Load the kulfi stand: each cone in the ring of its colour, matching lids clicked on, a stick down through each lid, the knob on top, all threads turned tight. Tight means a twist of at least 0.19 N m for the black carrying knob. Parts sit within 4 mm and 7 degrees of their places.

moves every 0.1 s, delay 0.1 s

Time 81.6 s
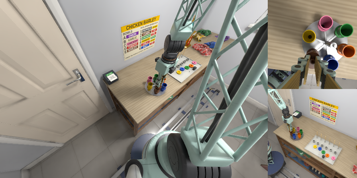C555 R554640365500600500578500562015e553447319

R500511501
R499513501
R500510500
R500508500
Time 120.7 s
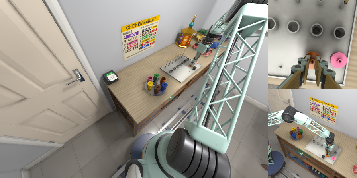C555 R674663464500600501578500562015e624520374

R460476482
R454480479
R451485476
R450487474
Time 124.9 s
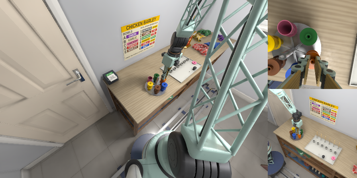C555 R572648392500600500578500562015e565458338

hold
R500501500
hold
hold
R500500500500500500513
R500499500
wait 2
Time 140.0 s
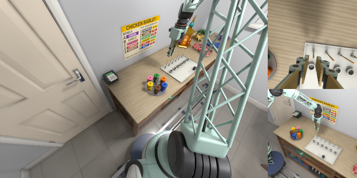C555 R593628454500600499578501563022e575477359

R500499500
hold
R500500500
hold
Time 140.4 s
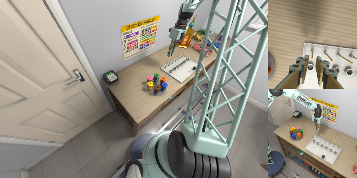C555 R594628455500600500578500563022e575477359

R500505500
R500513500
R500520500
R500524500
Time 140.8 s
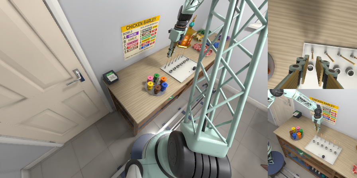C555 R594632454500600500578500563022e575478360

R500522500
R500517500
R500509500
hold
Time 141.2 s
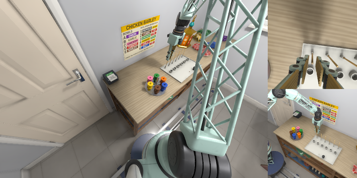C555 R594640454500600500578500563022e576482364

hold
hold
R500500500500500500478
hold
hold
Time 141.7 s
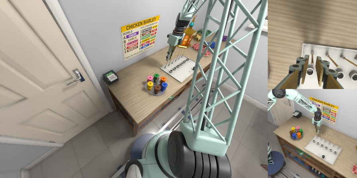C555 R594641454500600500578500563022e576482364

hold
hold
hold
hold
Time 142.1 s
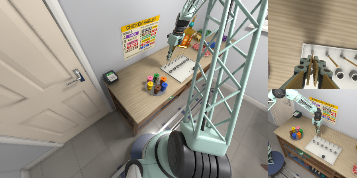C555 R594641455500600500578500563004e576482364

hold
R500492500
R500482500
R499469498
R498463495
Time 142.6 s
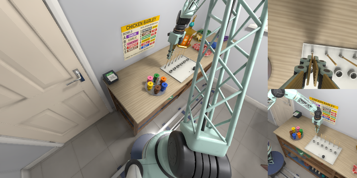C555 R594636454500600500578500563004e576481363

R492466481
R485472466
R480479456
R478482453
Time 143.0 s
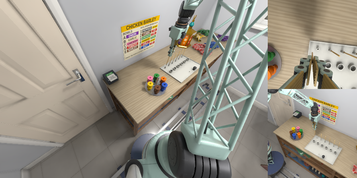C555 R589622444501600501578499563004e572470352

R478487453498500501500
R478488452
R478489452
R478490452
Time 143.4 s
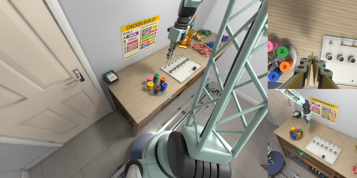C555 R580616424501600502578498562004e567456335

R478491451
R478491451
R478491452
R478492452
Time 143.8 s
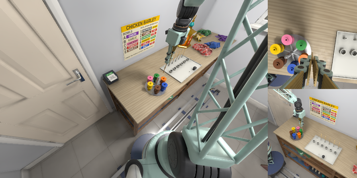C555 R571612403501600502578498562004e561447319

R478493451
R478493451
R479494453
R480496456
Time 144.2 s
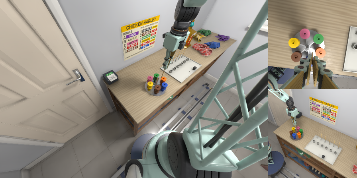C555 R563609385501600502578498562004e556439302

R483499463
R487502470
R491505481
R495506490
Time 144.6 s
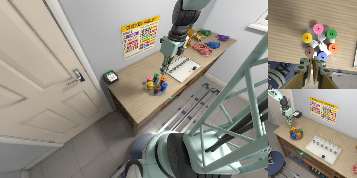C555 R555609367501600502578498562004e553435289

R498504496
hold
hold
hold
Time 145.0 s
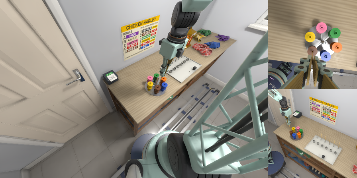C555 R554610366500600500578500562004e553435289

R500505500
R500510500
R500513501
R500513500
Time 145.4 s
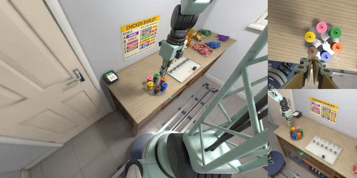C555 R554613365500600500578500562004e553436291

R500513500
R500514500
R500519500
R500526500
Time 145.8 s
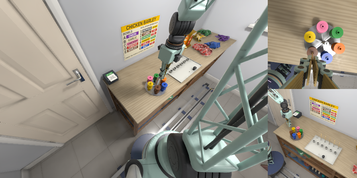C555 R554619366500600500578500562004e553437297

R500530500
R500530500
R500528500
R500525500
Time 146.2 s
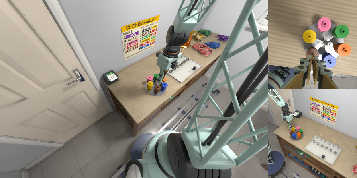C555 R554632366500600500578500562004e553442309

R500519500
R500513500
hold
R500501500
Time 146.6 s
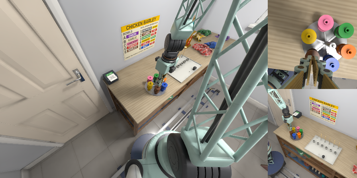C555 R554639366500600500578500562004e554446318

hold
hold
R500500500500500500516
hold
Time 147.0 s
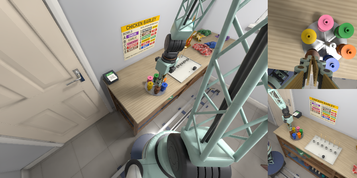C555 R554639366500600500578500562004e554446319

hold
hold
hold
hold
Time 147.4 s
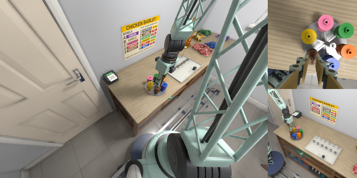C555 R554639366500600500578500562022e554446319

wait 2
R500492500
R501483501
R503473505
R506470512
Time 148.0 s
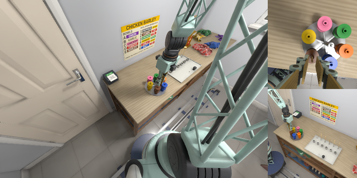C555 R554634366500600500578500563022e554444315

R514475526
R521483539
R525492547
R525495547
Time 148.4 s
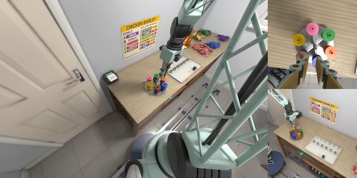C555 R559625376500600500578500563022e556442310

R526497548
R526499548
R526501548
R526502548
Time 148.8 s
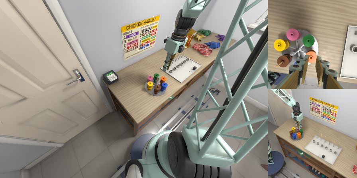C555 R570623396499600499578502562022e562448322

R526502548
R526503548
R525503547
R526504548
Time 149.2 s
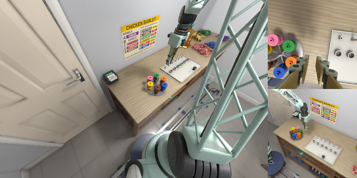C555 R582624419499600498578502563022e568456335

R526503548
R526504548
R525505547
R526505547
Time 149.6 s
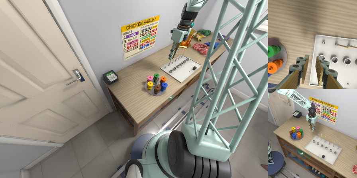C555 R593625439499600498578502563022e574466348

R525505546
R523505543
R519506537
R515506529
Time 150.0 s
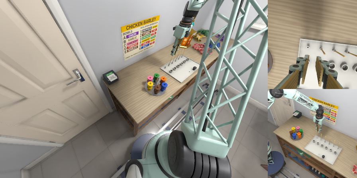C555 R603626458499600498578502563022e580479360

R511505520
R506505512
R503504506
hold
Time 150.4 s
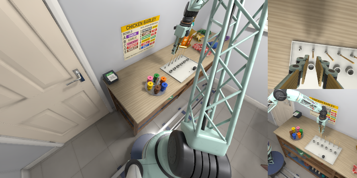C555 R607628465499600499578501563022e583486366

hold
hold
R499508500
R499517501
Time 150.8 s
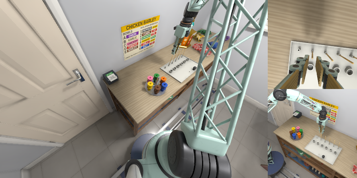C555 R607629465500600500578500562022e583486366

R500524501
R500524500
R500519500
R500512500
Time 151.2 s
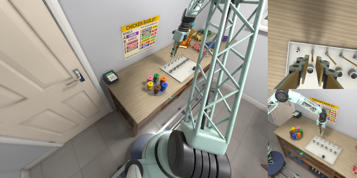C555 R607638465500600500578500562022e583489369

R500506499
hold
hold
R500499500500500500478
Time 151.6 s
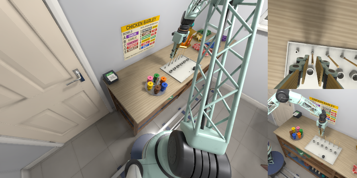C555 R607641465500600500578500562022e583491370

hold
hold
hold
hold
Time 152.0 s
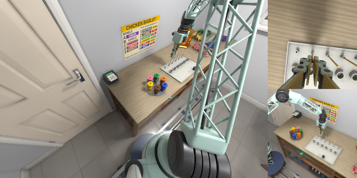C555 R607641465500600500578500563005e583491370

hold
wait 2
R500492500
R500482500
R499469499
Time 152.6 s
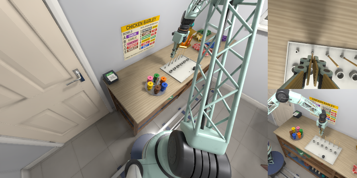C555 R607640465500600500578500562004e583490369

R496463495
R485465481
R475473468
R469480460
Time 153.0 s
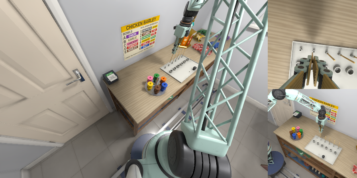C555 R606627464500600501578499562004e581481362

R468484458
R467488458
R467489458
R467490457
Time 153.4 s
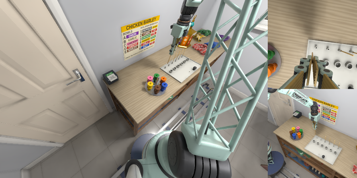C555 R591618444501600502578498562004e572466348

R467490457
R468491457
R467492457
R467492458
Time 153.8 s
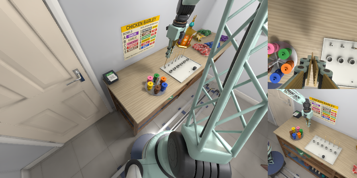C555 R577614426501600502578498562004e564455333

R467492457
R467493457
R467493458
R466493457
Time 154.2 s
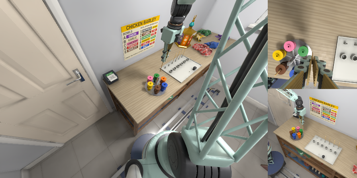C555 R563611407501600502578498562004e557447319

R467494457
R468496458
R469498461
R474500467
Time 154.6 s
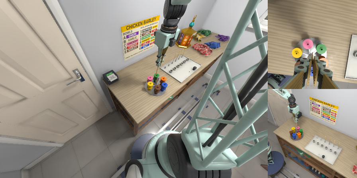C555 R549608389501600502578498562004e551440304

R479502474
R486504483
R492505491
R497504497
